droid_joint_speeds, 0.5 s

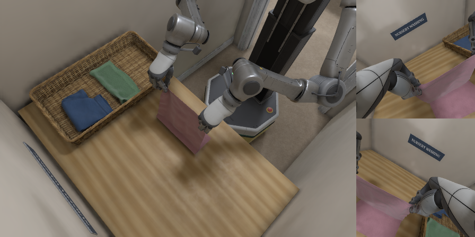R joints 51 15 -49 83 23 -74 57, 734 34 237, -1 13 -99, 99 13 0, 0, tips 17 42 136, 27 54 136, 6 51 135, -11 51 132. L joints 32 33 -28 102 23 -80 50, 706 238 237, 2 -13 -99, -99 -13 0, 0, tips 17 -40 136, 24 -54 136, 6 -52 136, -11 -51 131. Torso joints 892. Base. Camera 1070 496 1089, -31 -34 -89, -80 60 6

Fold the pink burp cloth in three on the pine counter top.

[-0.10, 0.03, -0.07, 0.10, -0.07, 0.01, 0.07, 1.00, 0.000, 0.000, 0.000, 0.000, 0.000, 0.000, 0.000, 0.000, 0.000, 0.000, 0.000, 0.000, -0.12, -0.01, -0.02, 0.08, -0.08, 0.03, 0.03, 1.00, 0.000, 0.000, 0.000, 0.000, 0.000, 0.000, 0.000, 0.000, 0.000, 0.000, 0.000, 0.000, 0.000, 0.000, 0.000, 0.000]
